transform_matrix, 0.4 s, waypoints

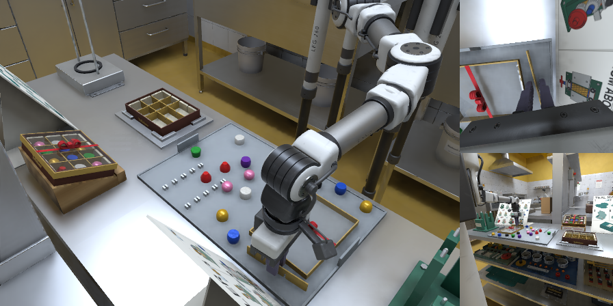R 866 214 34, 0 0 -100, 100 5 0, 14. Camera 1209 397 604, -59 -50 -63, -66 75 1
matrix: -0.049 0.999 -0.001 0.866 0.999 0.049 -0.003 0.214 -0.003 -0.001 -1.000 0.034; gripper: 0.014

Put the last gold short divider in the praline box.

matrix: -0.049 0.999 0.000 0.866 0.999 0.049 -0.003 0.214 -0.003 0.000 -1.000 0.034; gripper: 0.000
